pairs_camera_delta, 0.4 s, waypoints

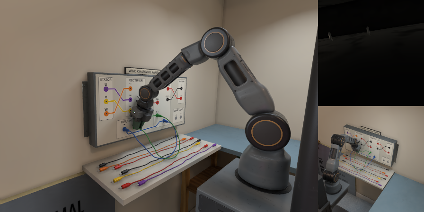R -106 97 861, -33 84 43, 69 -10 72, 12. Base. Camera 378, 3 -99 -15

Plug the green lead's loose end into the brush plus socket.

position x=+1 y=-1 z=+1 rotation rx=+0.1 ry=+0.1 rz=-0.1 grip=+15 | base forward=+0 left=+0 turn_left=+0.0
